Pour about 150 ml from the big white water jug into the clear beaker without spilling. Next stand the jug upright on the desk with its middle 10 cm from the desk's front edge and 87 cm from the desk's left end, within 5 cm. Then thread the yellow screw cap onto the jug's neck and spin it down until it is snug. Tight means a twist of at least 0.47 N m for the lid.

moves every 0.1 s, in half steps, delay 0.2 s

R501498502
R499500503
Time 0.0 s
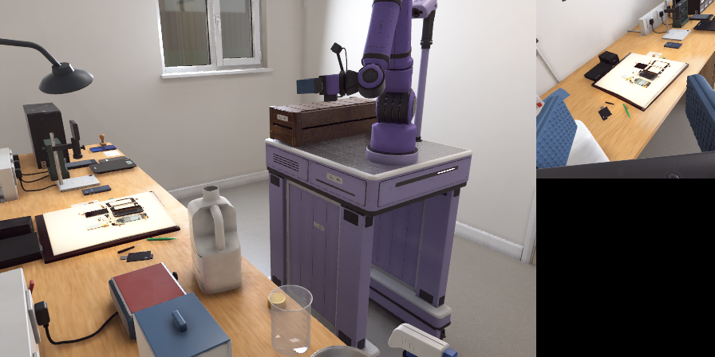C520 R524536552404506527528507596094e601449594

R497506503500502496500
R493516503503504490500
R485528499505506485500
R480540499506508481500e487510466
R480550497506510476500e488514457
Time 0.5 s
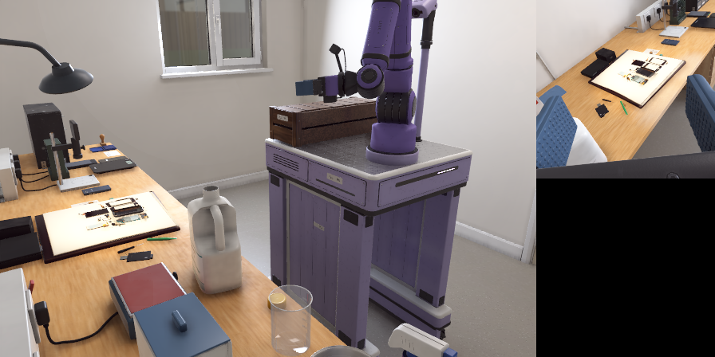C520 R523537552405509529529505596094e600449593

R478560493507510472500e485518450
R474568493507510467500e483522442
R473574491506510466500e482526436
R474576486503510467500e483530432
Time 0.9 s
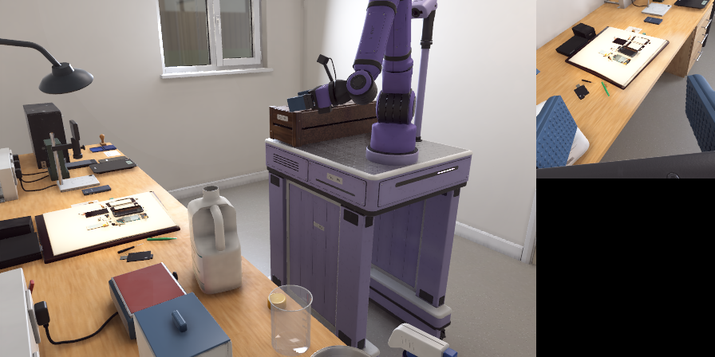C520 R518549551410524536536494593094e597453584

R473578480500508466500e487536426
R470576473499506468500e492542422
R466572468496504472500e496546420
R464568460493500475500e500550421
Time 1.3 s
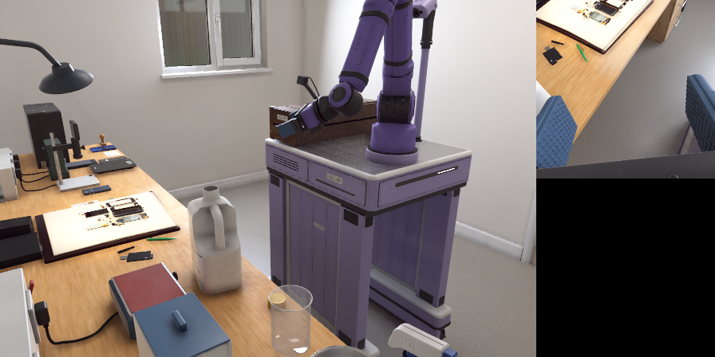C520 R512566547422545544539481590094e594459569

R459558453490496480500e506552421
R454548445488492485500e513556422
R451536437486488490500e517558427
R449524434484484497500e521558432
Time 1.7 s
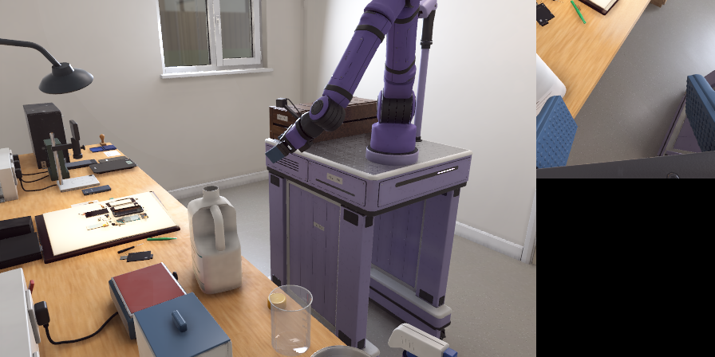C520 R503582538432560542536478591094e594471551

R449512427484480504500e527560434
R450500423486478508500e529560440
R453490421486476509500e531558446
R458482424490476512500e531554452
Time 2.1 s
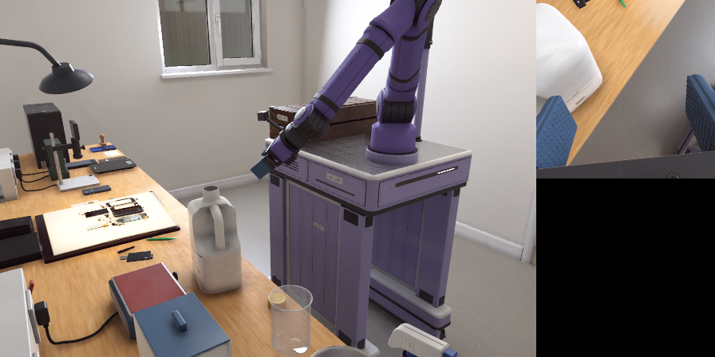C520 R492588522430566527524486596094e598484535

R467476429490476514500e529550459
R472472431490476514500e530546465
R480472441494480513500
R486476452496484512500
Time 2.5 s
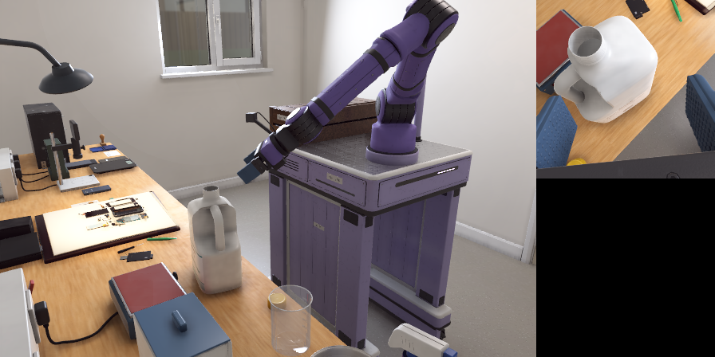C520 R483585505422562508507496600094e604495525

R490480463495486510500
R495484476496490508500
R497490493
hold
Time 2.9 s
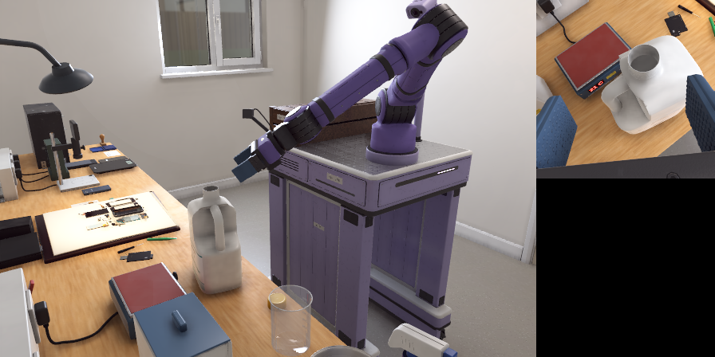C520 R479580493416555495494500600094e608502520

R501498502
hold
R501498504
hold
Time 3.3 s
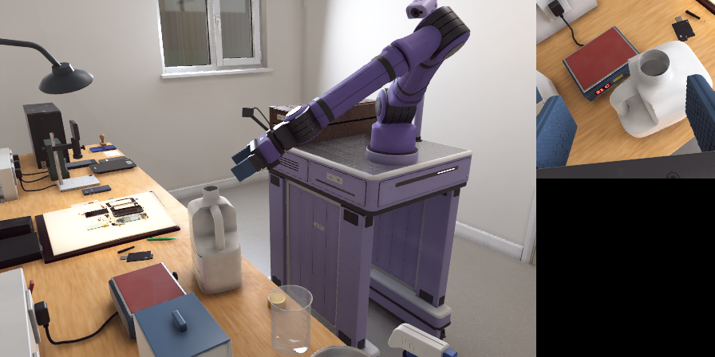C520 R479579491416553494493500600094e609503519

hold
R500496506
R501494508
hold
hold
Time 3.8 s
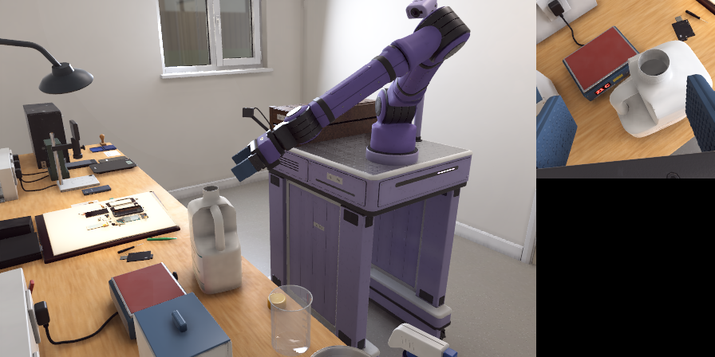C520 R479579491416553494493500600094e609503519

R503500501500500500460
R504510499499500503460
R507524495500500504461
R512542491499500509500
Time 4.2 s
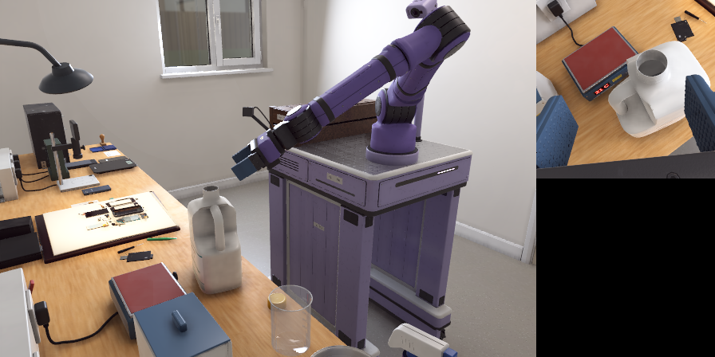C520 R479579492416553494493500600082e609502520

R515556488498502511500
R521570481499502513500
R521578481499502515500
R516582481499500515500
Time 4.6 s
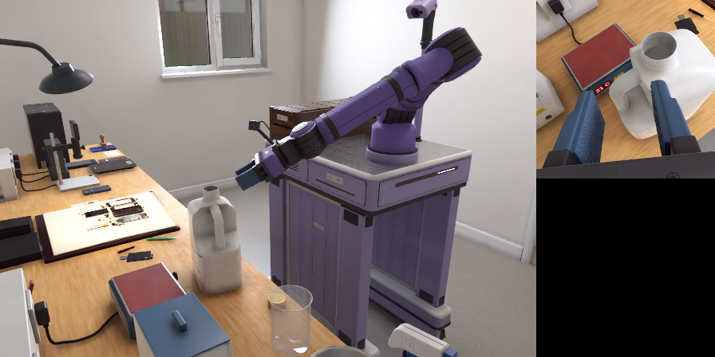C520 R481589489413548494493500600043e616518512

R504578483499500513500
R481564490
R464548494
R463530499501500502500
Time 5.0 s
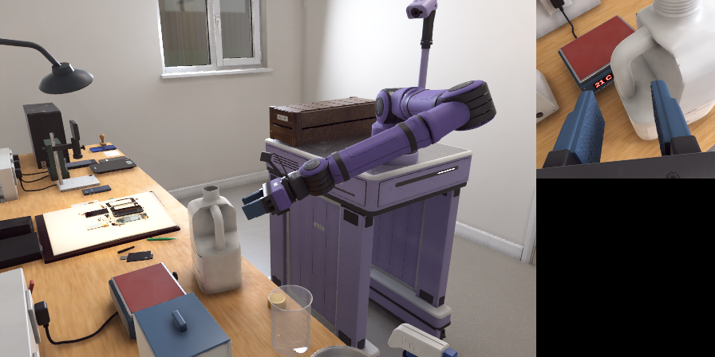C520 R484607484408539494494500600043e625548504

R475520501
R486508503
hold
R501496502
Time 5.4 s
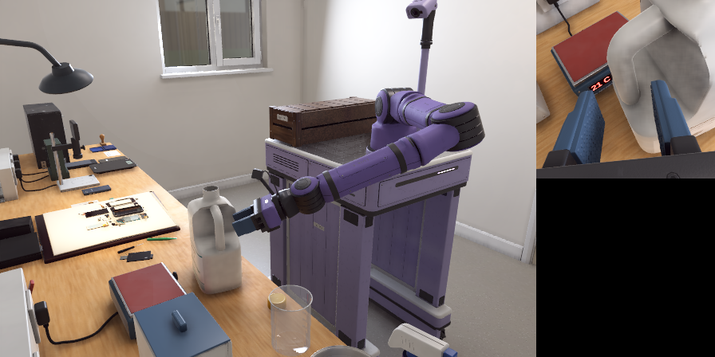C520 R477615483407537494494500600043e619558503

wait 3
R501496502
hold
R501496502
hold
hold
R490502502
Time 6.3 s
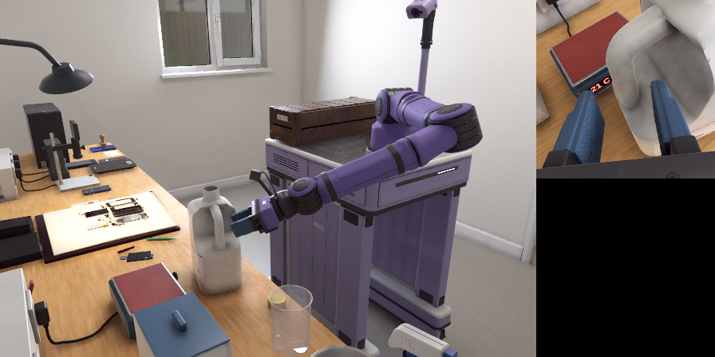C520 R477615483407537494494500600043e618558503

R478506500500502500500
R464510501
R457514499500502500500
R456514502
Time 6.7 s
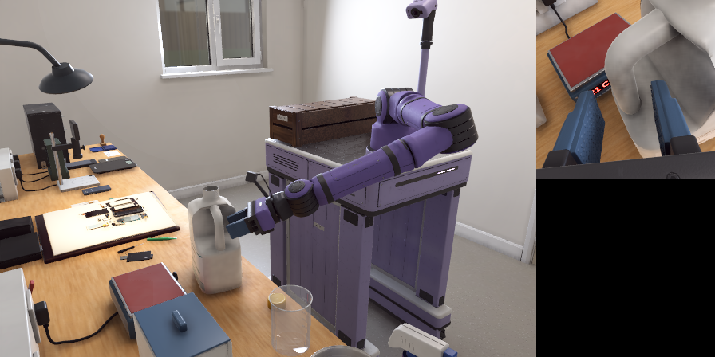C520 R473617482407537495495500600043e615559503

R464512501
R473510502
R479506501
R488500502
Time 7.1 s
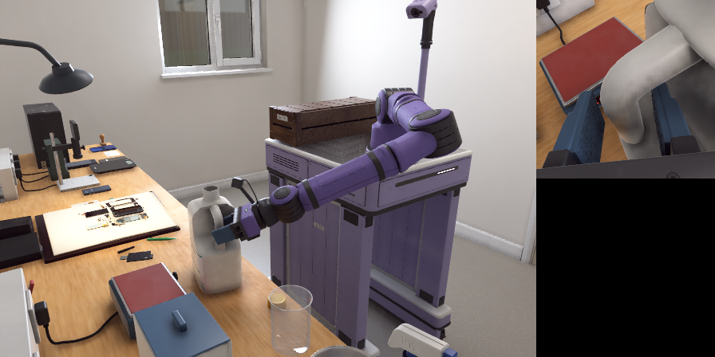C520 R464620482407537496496499600043e606562503

R496498501
hold
R501496502498500501460
R501496504498500501460
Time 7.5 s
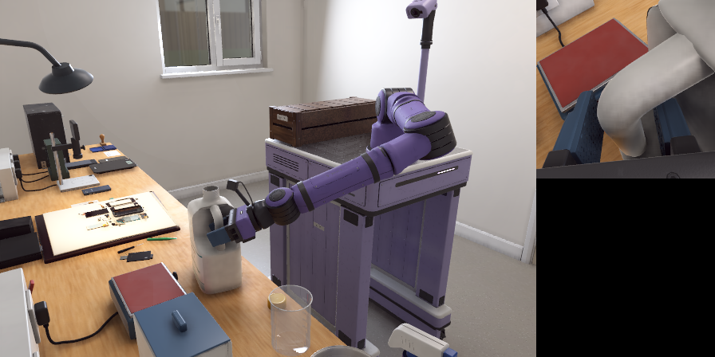C520 R462621482407537496495499600043e603563504

R501498504500500500470
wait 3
R501486502
R501474502499496503500
R501456502500494504500
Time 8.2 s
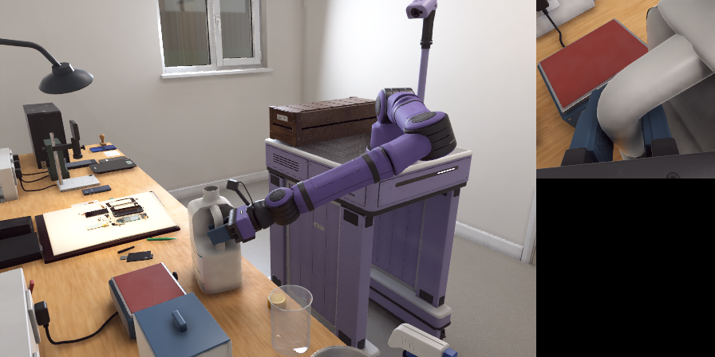C520 R462621482407537496495500600024e603563504

R500442500503494507500
R504438505512496508500
R504450505511496507500
hold
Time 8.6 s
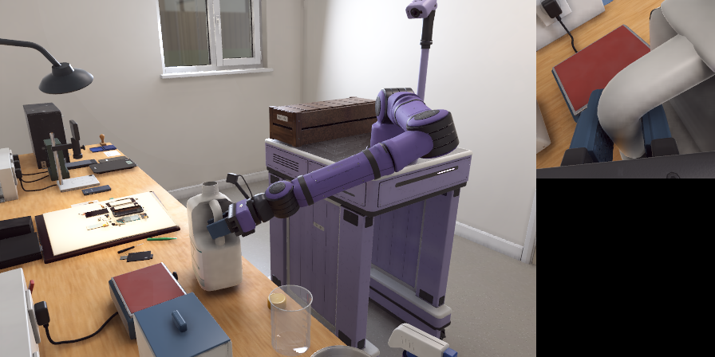C520 R462616481407536491492504600024e605562503

R501486502506498504500
hold
R502488506512500504500
R502490506514502503500
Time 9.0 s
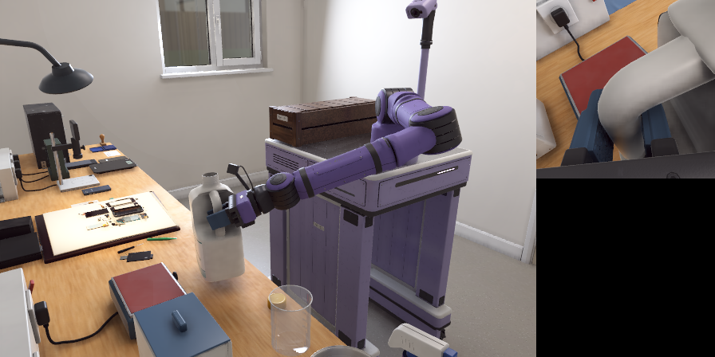C520 R462611481407534489489504599024e606560503

hold
hold
R502488506510498503500
hold
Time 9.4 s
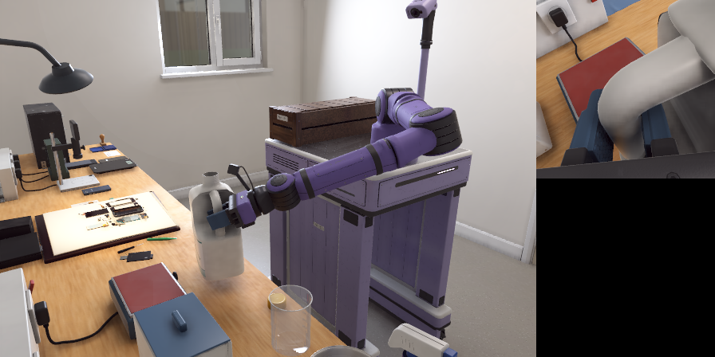C520 R462611481406534490490501599024e606561503

R508488504
R517484500507498502500
R530476499505492502500
R540468500505488502500
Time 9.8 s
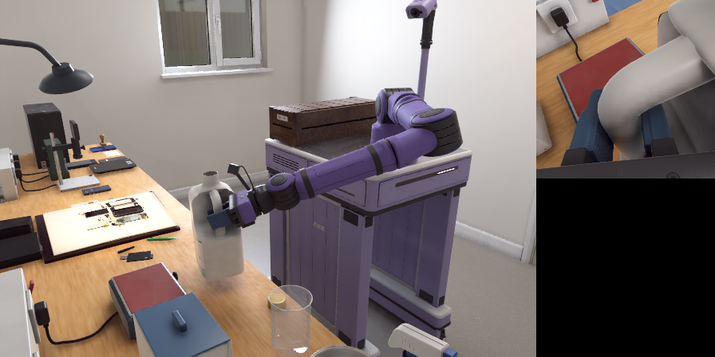C520 R463610482406533490489500599024e607561503

R552464497503486503500
R564456495501484502500
R574452491499480503500
R584446492497476503500
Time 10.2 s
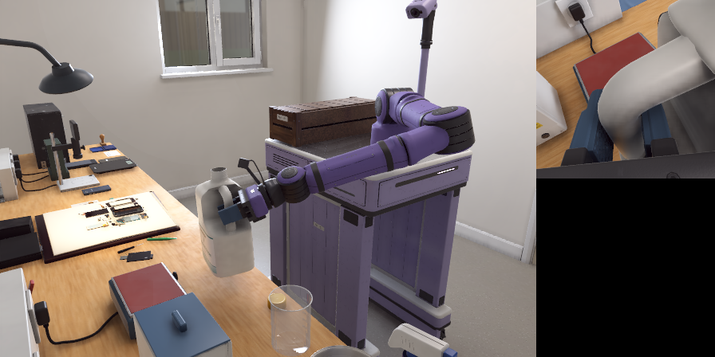C520 R471606480408534481481504598024e616560503

R590448490496476501500
R593448486495478498500
R594450482492478496500
R595452479492476496500
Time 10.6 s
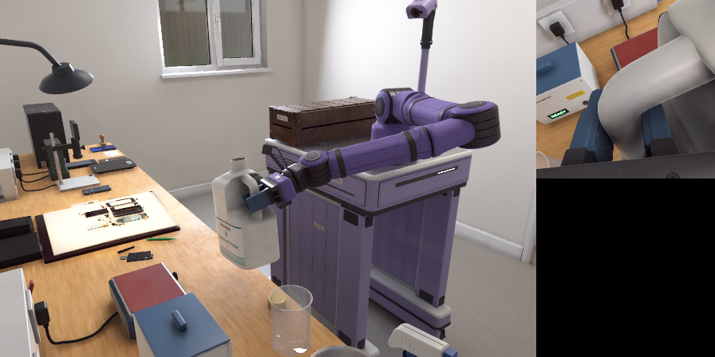C520 R489597478414533462464512593024e633556504

R595456475493476494500
R594460471493474492500
R591466464490474491500
R590470455489472489500
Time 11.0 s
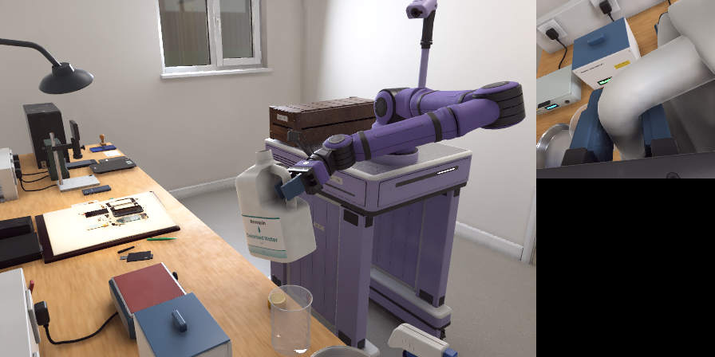C520 R510589473425536445450524583024e647543509

R587478446489472489500e532480518
R580486440489472487500e523490511
R576494431491472486500e507486508
R568500425492472484500e493484503
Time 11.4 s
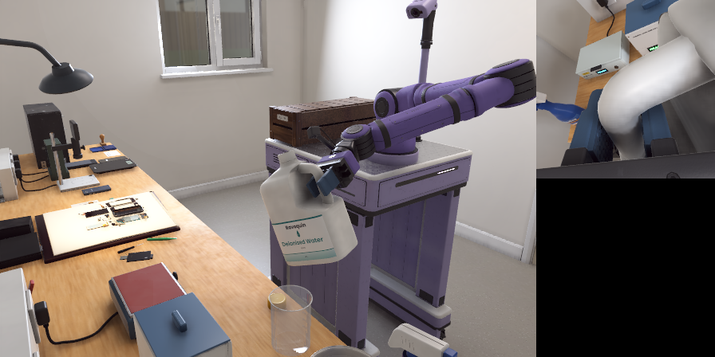C520 R529585463443537427438539568024e656533514

R564508420494472483500e483492496
R557512419494472483500e473498491
R551514414494474485500e465502487
R546514412496474484500e458506484
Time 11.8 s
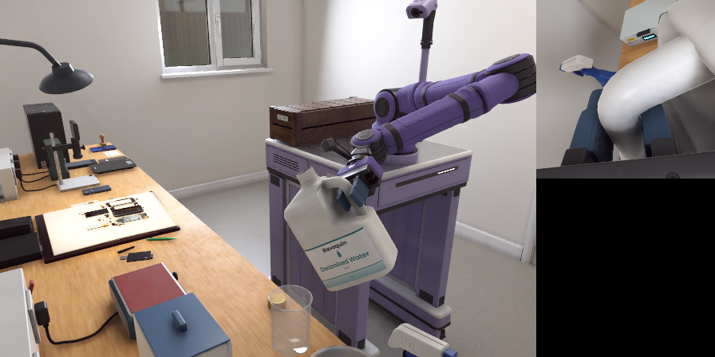C520 R545587446465538414432553551024e655530515

R540514419497476480500e449506483
R528510432497480475500e442506481
R506506455497486475500e438502483
R487504482495494470500e430496486
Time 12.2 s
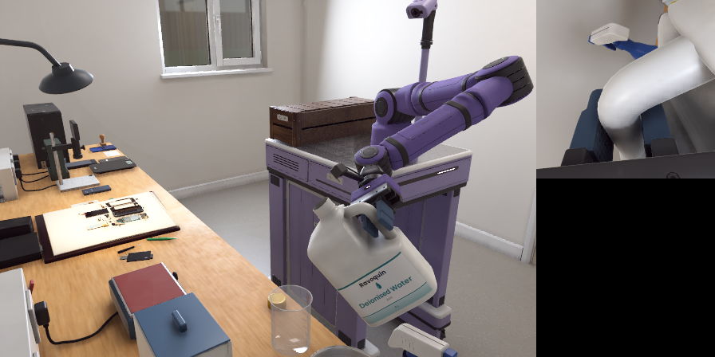C520 R555593427488536408432565534024e647531512

R472502500496500465500e429492488
R470504505497502463500e428492491
R470502505495502463500e429496493
R474506505494502466500e433502493
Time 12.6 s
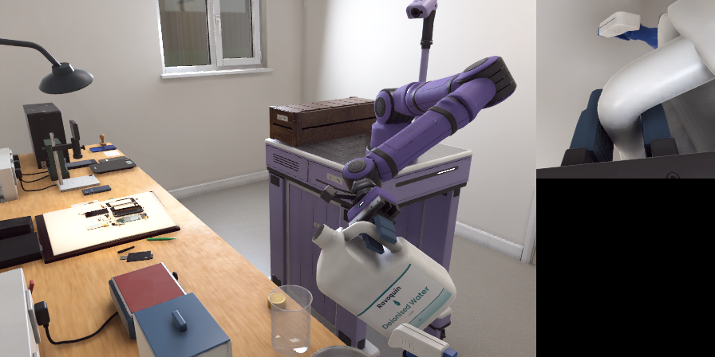C520 R553597421503535406447580528024e634531509

R479504506496502467500e440502495
R483500506497502469500e447502496
R488496507496502474500e454500498
R489494506497502480500e461502500
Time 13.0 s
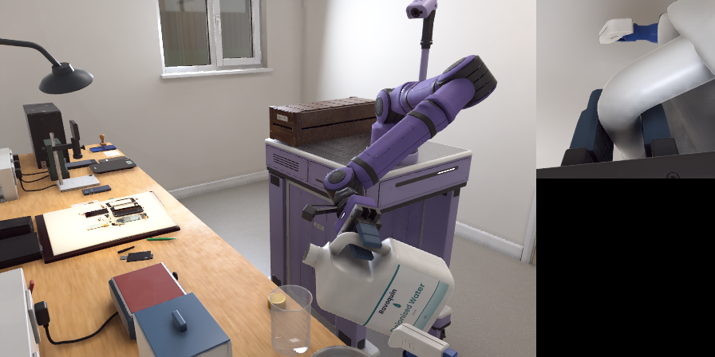C520 R547601421510530405468591526024e622531508

R493490505497502482500e466502500
R493488505499500481500e468498501
R495484504497500482500e470498501
R494482507496502484500e475498501
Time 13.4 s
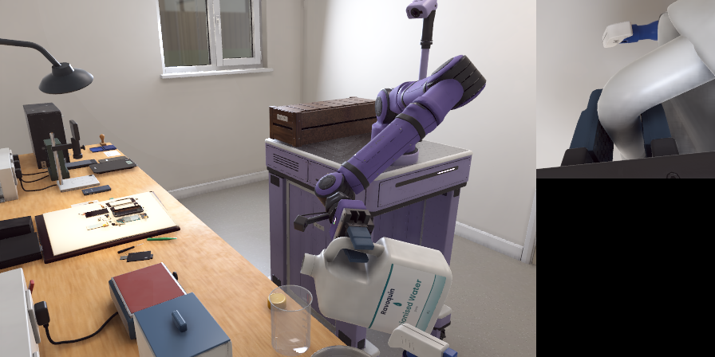C520 R545602421513527404481595524024e616531507

R498484505498502488500e479498501
Re483500500
R501488504496500491500
hold
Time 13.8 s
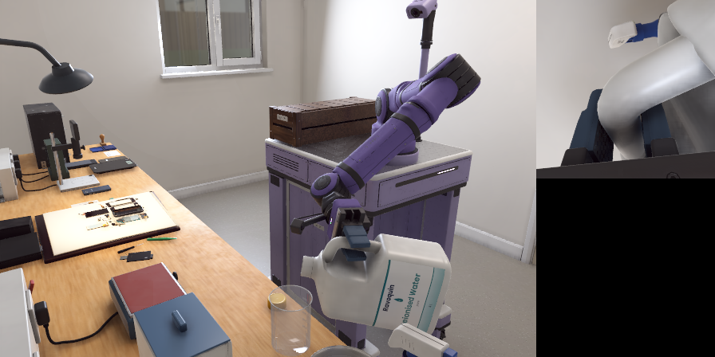C520 R543601421515524404489597523024e613530508

hold
hold
hold
hold
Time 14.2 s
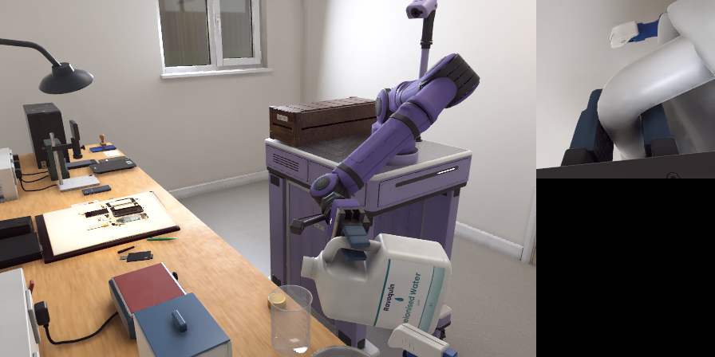C520 R543601421515523404490597522024e613530508

hold
hold
hold
hold
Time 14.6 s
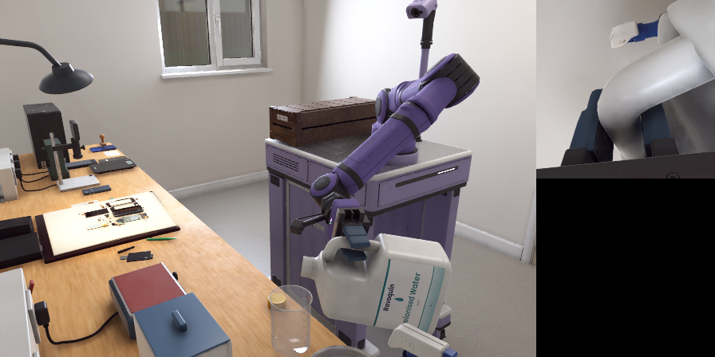C520 R543601421515523404489597522024e613530508

R500486504498500490500
R496484506499500485500
R493484505498502484500
R495486504497502486500
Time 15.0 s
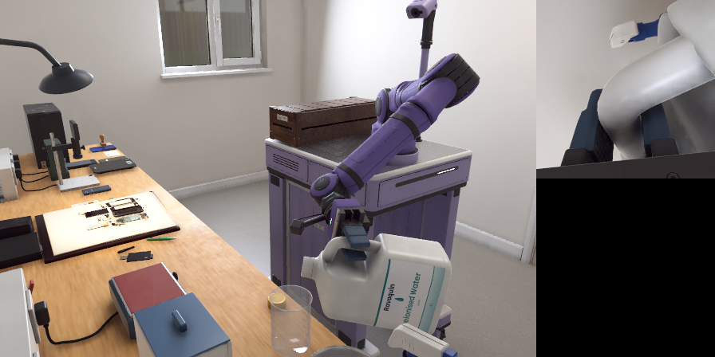C520 R543601421516523404490597522024e613530508

R499486503495500487500
R498486505494500485500
hold
R500488504498500490500
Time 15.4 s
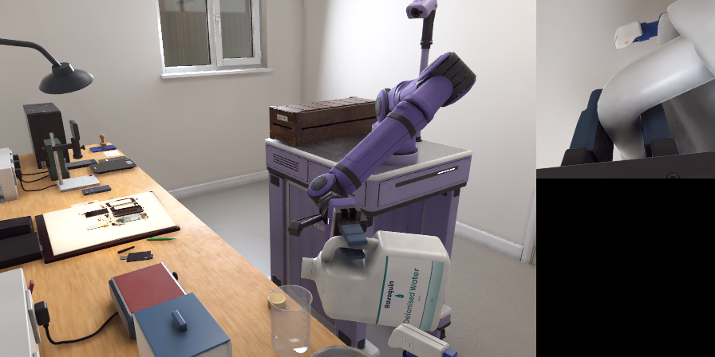C520 R542600421516521404496598521024e610529508

hold
hold
R502490506496500491500
hold
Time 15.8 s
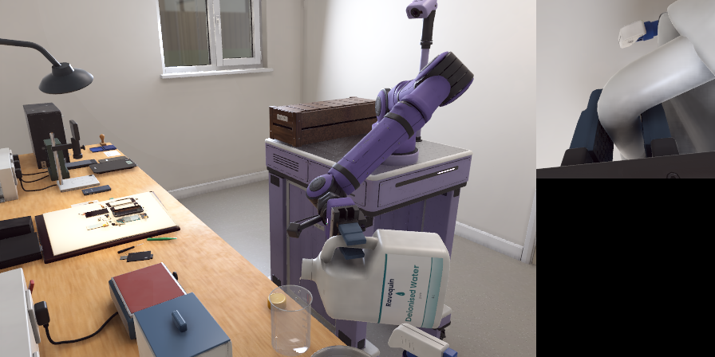C520 R542599421517519403499598519024e609529508

R500490504
hold
R497488503498500488500
R498486505497500486500
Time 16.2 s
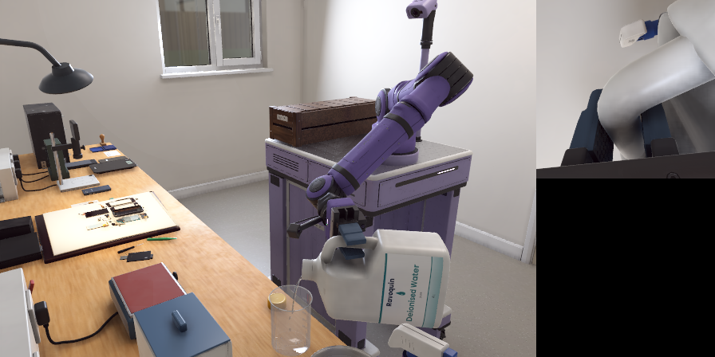C520 R542599422517518403500598519024e609529508

R498486505498500488500
R501488504
hold
hold
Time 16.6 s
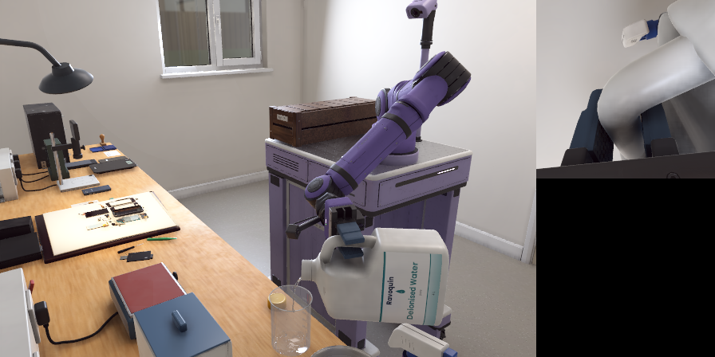C520 R541599422518517403503598518024e608528508

hold
R500486504498500488500
R497484503497500486500
hold
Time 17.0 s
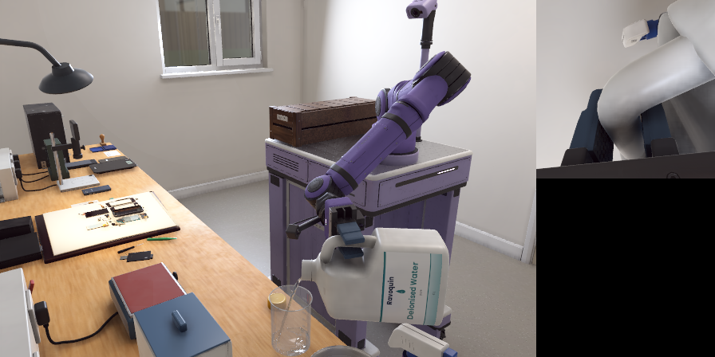C520 R541599422517517403503598518024e608528508

R500490504
hold
hold
hold
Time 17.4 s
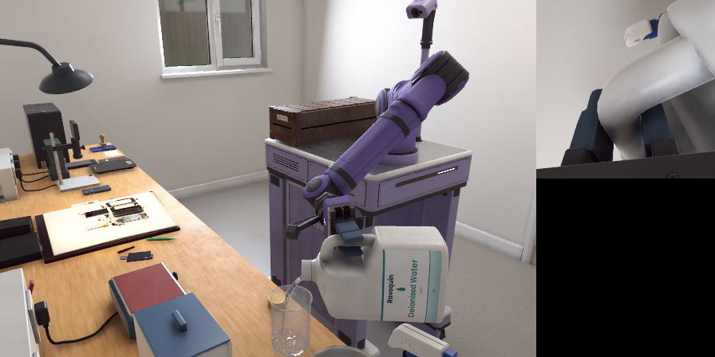C520 R541598422518516403505598518024e607528508

hold
R500488504
hold
hold
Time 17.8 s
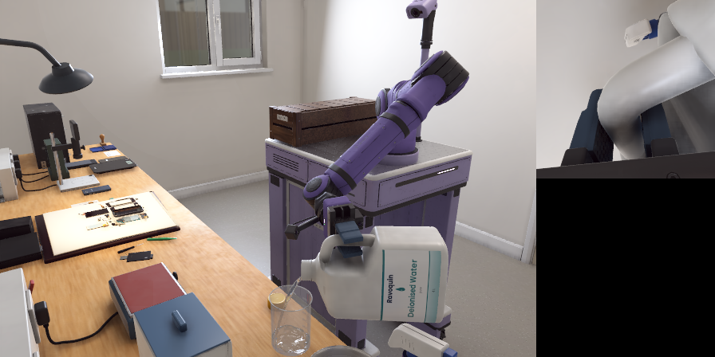C520 R541598422518516403505598518024e607528508

hold
hold
hold
hold
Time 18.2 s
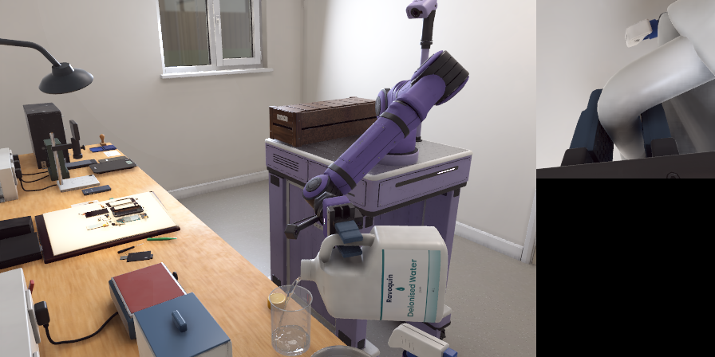C520 R541598422518516403505598518024e607528508

hold
hold
hold
hold
